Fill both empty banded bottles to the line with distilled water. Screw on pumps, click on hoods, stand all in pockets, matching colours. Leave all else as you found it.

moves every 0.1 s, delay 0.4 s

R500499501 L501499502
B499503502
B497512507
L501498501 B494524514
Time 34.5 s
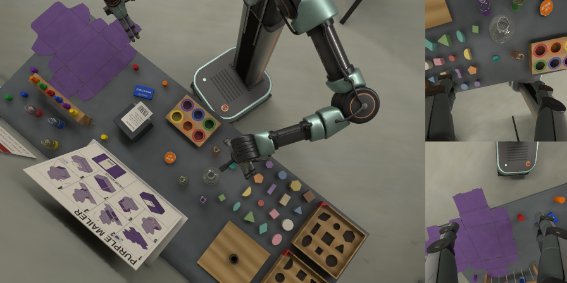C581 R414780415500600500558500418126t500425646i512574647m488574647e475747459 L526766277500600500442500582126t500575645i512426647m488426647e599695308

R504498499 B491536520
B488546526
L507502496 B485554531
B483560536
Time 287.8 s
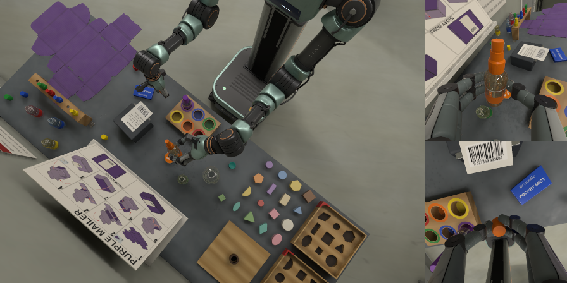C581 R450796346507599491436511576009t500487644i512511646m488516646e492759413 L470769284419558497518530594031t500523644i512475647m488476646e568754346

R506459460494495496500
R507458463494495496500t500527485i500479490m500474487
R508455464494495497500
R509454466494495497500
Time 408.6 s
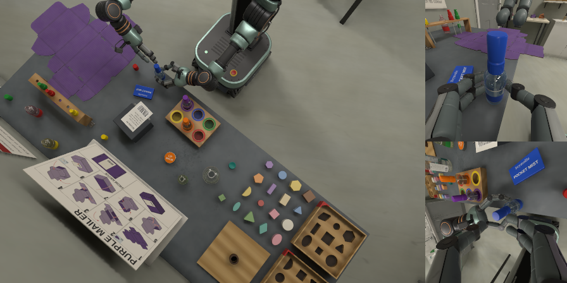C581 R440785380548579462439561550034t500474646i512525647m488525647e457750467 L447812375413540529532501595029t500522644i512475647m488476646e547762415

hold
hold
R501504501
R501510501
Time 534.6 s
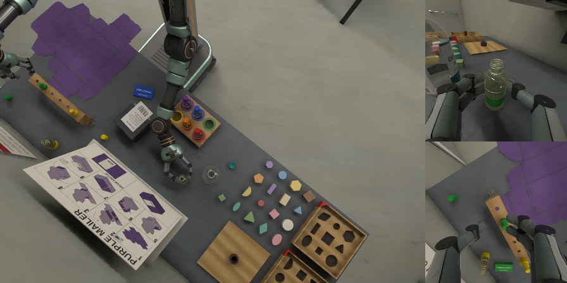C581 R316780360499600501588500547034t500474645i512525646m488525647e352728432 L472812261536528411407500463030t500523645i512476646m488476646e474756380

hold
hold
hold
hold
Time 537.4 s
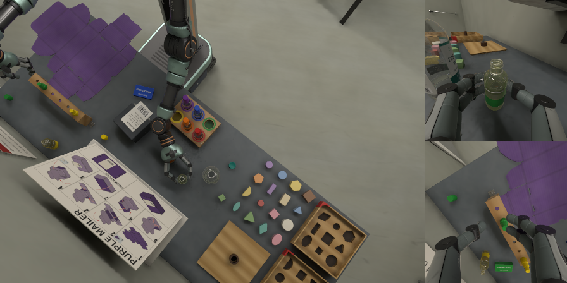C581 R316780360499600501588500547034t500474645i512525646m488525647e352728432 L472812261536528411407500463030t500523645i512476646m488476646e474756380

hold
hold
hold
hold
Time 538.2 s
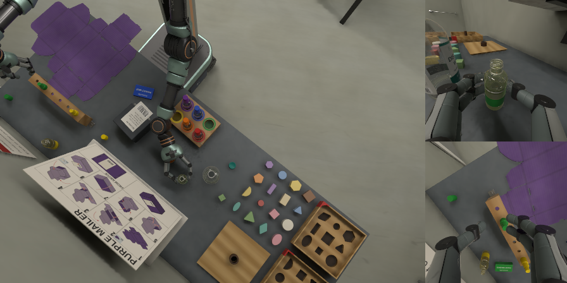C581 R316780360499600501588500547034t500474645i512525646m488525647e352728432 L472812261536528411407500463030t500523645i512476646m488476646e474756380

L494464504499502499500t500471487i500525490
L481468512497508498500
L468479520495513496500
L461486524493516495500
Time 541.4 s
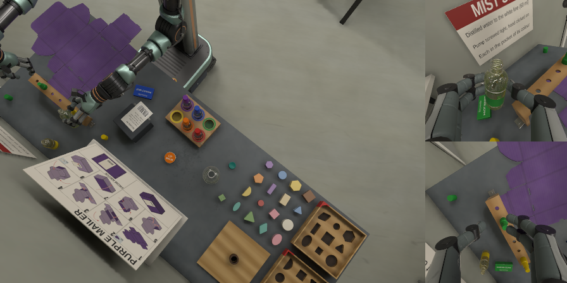C581 R317780360499600501588500547034t500474645i512525646m488525647e353728432 L362776319416540464481539590030t500523645i512476646m488476646e459766402

L469489518502514492500
L479492514501510494500
L487493510501507496500
hold
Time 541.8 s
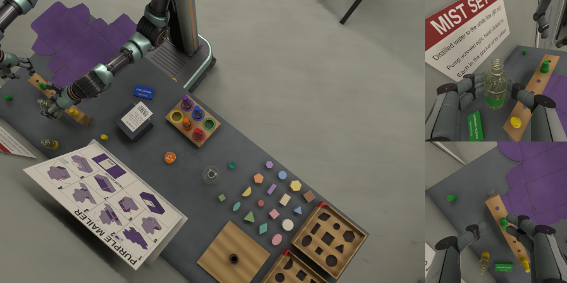C581 R317780360499600501588500547034t500474645i512525646m488525647e353728432 L346771326416553485507537592030t500523645i512476646m488476646e443759396

L499497502
hold
hold
L501499501
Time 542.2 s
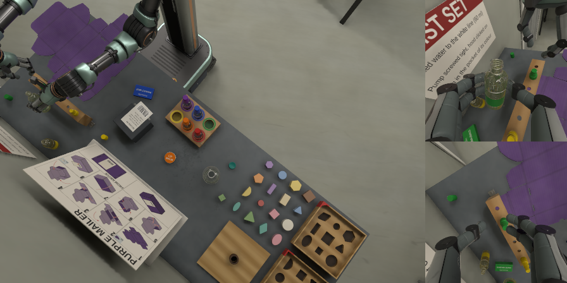C581 R316780360500600501588500547034t500474645i512525646m488525647e353728432 L339769330419558495519535592030t500523645i512476646m488476646e436754394

hold
L501500500
L502501500
hold
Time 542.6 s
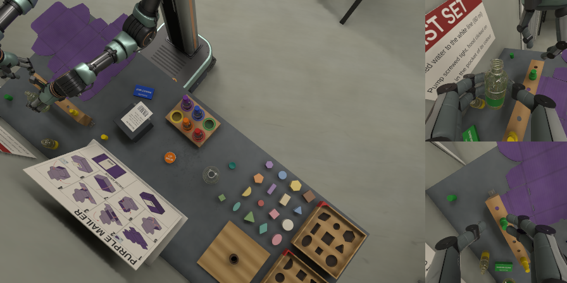C581 R317780360500600501588500547034t500474645i512525646m488525647e353728432 L339769331419558495519535592030t500523645i512476646m488476646e436754394

hold
hold
hold
hold
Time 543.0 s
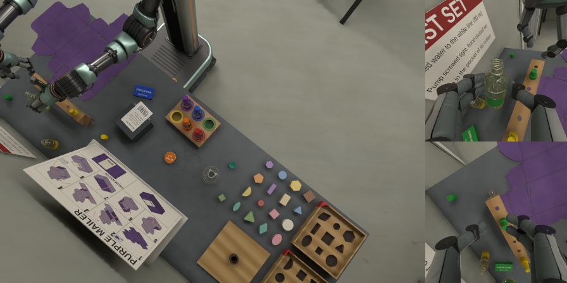C581 R317780360500600501588500547034t500474645i512525646m488525647e353728432 L340770330419558495519535592030t500523645i512476646m488476646e437754394

B500503500
B499514499
B498529497
R504498499500500500500 B498541496
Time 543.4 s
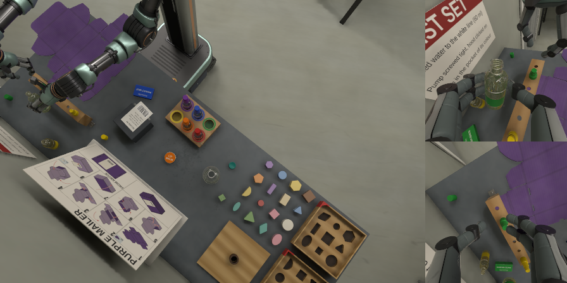C581 R317780360500600501588500547034t500474645i512525646m488525647e353728432 L340770330419558495519535592030t500523645i512476646m488476646e437755394

B498543496
B498534498
B499517499
hold
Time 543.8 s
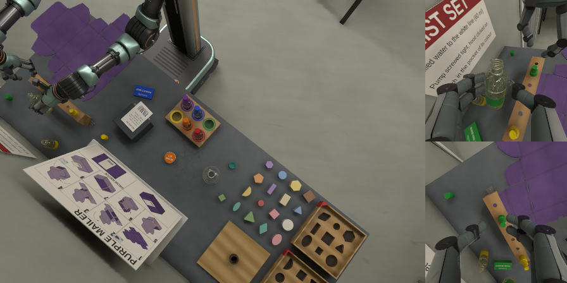C581 R322780357500600500589500546034t500474645i512525646m488525647e360728427 L345770326419558495520535591030t500523645i512476646m488476646e444755388

hold
hold
hold
hold
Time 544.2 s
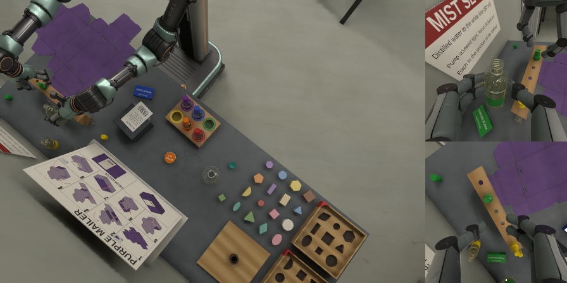C581 R333780349499600501589500546034t500474645i512525646m488525647e368728422 L356770319418558496520535592030t500523645i512476646m488476646e452754383

hold
hold
hold
hold
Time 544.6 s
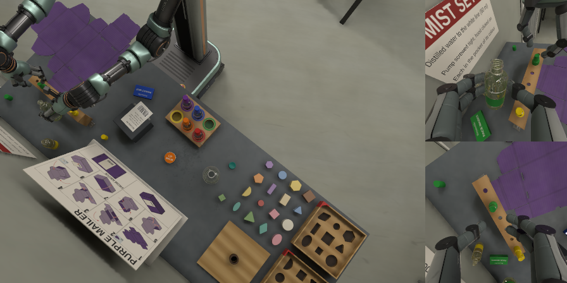C581 R330780352500600500589500546034t500474645i512525646m488525647e367728422 L353770321419558495520535591030t500523645i512476646m488476646e451755383

hold
hold
hold
hold
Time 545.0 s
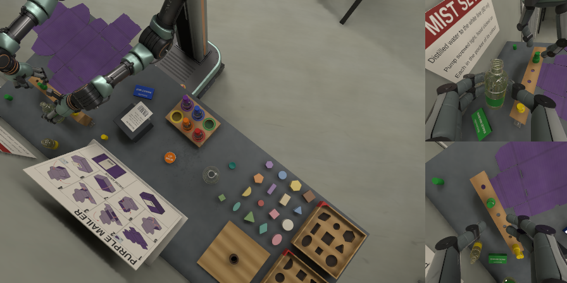C581 R331780351500600500589500546034t500474645i512525646m488525647e367728422 L353770321419558496520535592030t500523645i512476646m488476646e451755383

R498501504
R493505507
R488510510
R486514512499500500500
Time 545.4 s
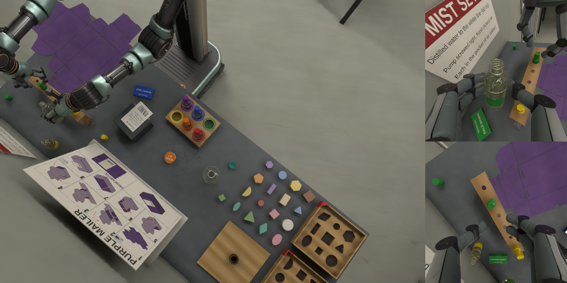C581 R331780351500600500589500546034t500474645i512525646m488525647e367728422 L354770321419558496520535592030t500523645i512476646m488476646e451755383

R490514510
R495511507
R499505504
hold
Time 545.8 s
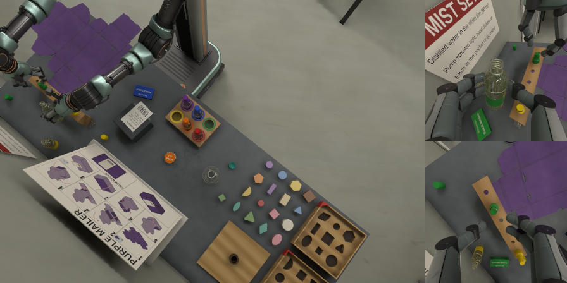C581 R326784354500600500589500546034t500474645i512525646m488525647e365730424 L353770321419558496520535592030t500523645i512476646m488476646e451755383

hold
hold
hold
hold
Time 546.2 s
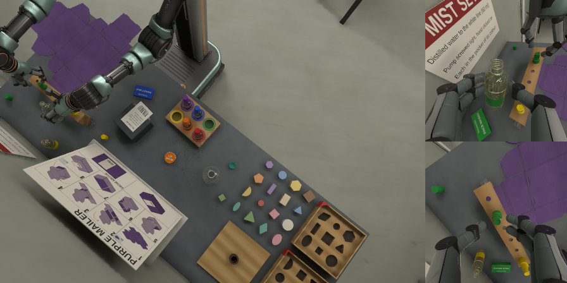C581 R325787355500600500589500546034t500474645i512525646m488525647e364731425 L353770321419558496520535592030t500523645i512476646m488476646e451755383

hold
hold
hold
R502498501
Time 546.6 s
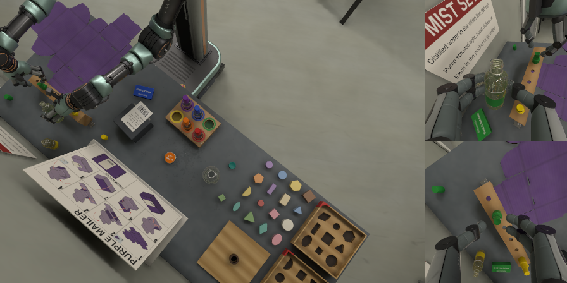C581 R325787355500600500589500546034t500474645i512525646m488525647e364731425 L353770321419558496520535592030t500523645i512476646m488476646e451755383

hold
hold
R501499501
hold
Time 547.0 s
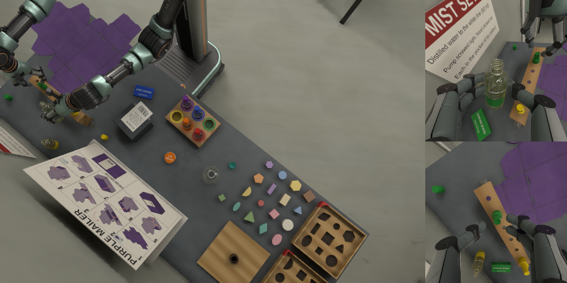C581 R325787355500600500589500546034t500474645i512525646m488525647e364731425 L353770321419558496520535592030t500523645i512476646m488476646e451755383

hold
hold
hold
hold
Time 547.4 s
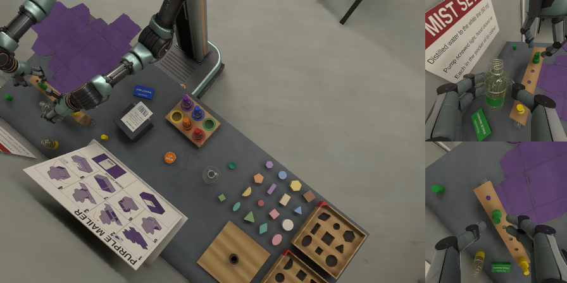C581 R325787355500600500589500546034t500474645i512525646m488525647e364731425 L353770321419558496520535592030t500523645i512476646m488476646e451755383

hold
hold
Lt500472488
hold
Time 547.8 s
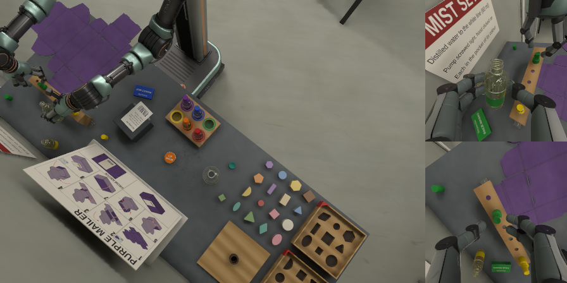C581 R325787355500600500589500546034t500474645i512525646m488525647e364731425 L353770321419558496520535592030t500523645i512476646m488476646e451755383

R501499502
R501504502
R500510501
R500519501
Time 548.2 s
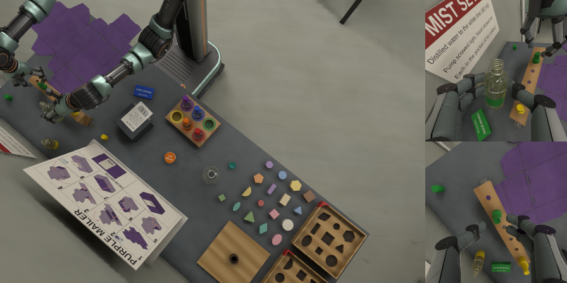C581 R325787355500600500589500546034t500474645i512525646m488525647e364731425 L353770321419558496520535592030t500523645i512476646m488476646e451755383

R500525500t500502500i500498500m500497500
R501525501t500505500i500496500m500494500 L501499501
R501517502500500500500i500496500
R501508502t500505500i500496500m500494499
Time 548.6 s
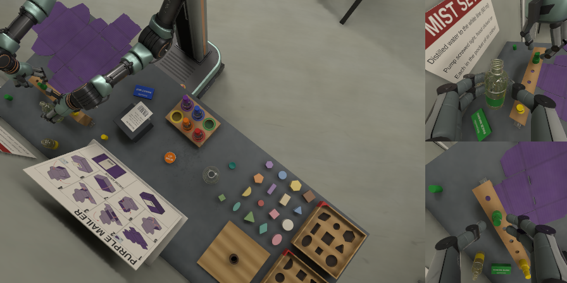C581 R325791355500600500589500546034t500474645i512525646m488525647e364730425 L353770321419558496520535592030t500523645i512476646m488476646e451755383

Rt500505500i500496500m500494499
Rt500505500i500496500m500495500
Rt500505500i500496500m500496500
Rt500499500i500496500m500501500
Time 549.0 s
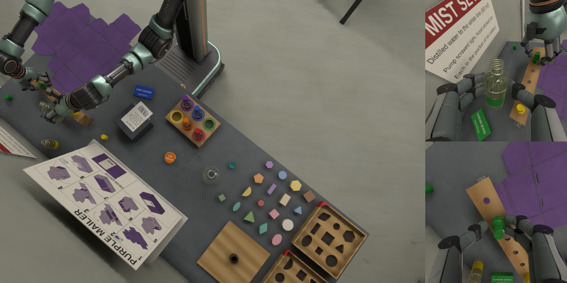C581 R324800354500600500589500546024t500479645i512521646m488519647e362728424 L353770321419558496520535592030t500523645i512476646m488476646e451755383

Rt500499500i500499500
Rt500510496i500494498m500492497
Rt500522490i500486494m500483493
Rt500523489i500484493m500482493
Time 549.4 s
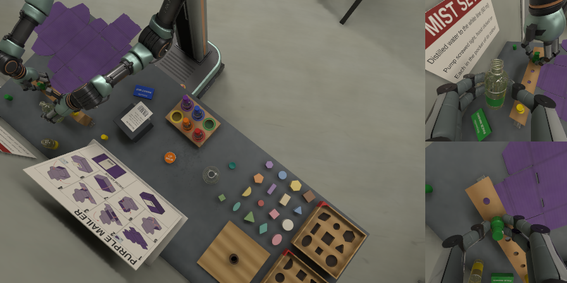C581 R325800354500600500589500546017t500483646i512518646m488516647e362727424 L354770321419558496520535592030t500523645i512476646m488476646e451755383

Rt500520490m500482493
Rt500520491i500484494
Rm500481493
R501494502t500521490i500483493m500481492 L502502500
